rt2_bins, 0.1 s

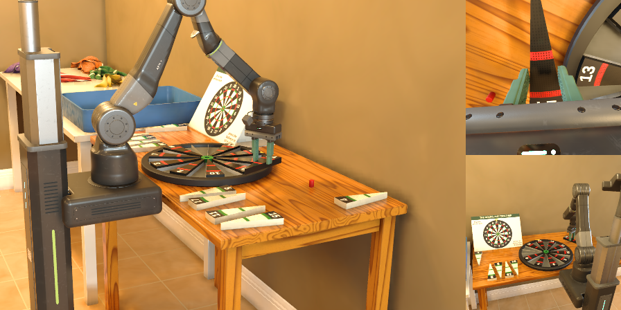R 513 -130 93, 0 0 -100, -49 87 0, 40. Base. Camera -553 -1919 700, 45 85 -28, 88 -47 2

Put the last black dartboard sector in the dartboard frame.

0 127 147 128 128 129 138 185 128 128 128
